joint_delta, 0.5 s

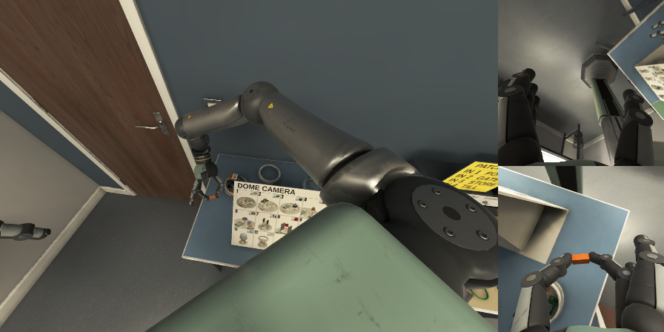R joints 90 8 -125 61 -73 51 64, 485 -79 142, -57 17 -81, 25 97 2, 21, tips 0 -21 145, 23 82 144, 0 18 146, -23 78 145. L joints 162 53 -133 129 -83 41 -118, 381 302 467, 0 0 -100, 0 -100 0, 126, tips 0 76 145, 23 -74 147, 0 -74 147, -23 -74 147. Torso joints 860. Base. Camera 120 -36 759, 53 -33 -78, -52 -86 0

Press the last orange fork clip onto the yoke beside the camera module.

R224686818602673346865485t500512496m500482493r500500500 L500502498500499499498500 B500500500
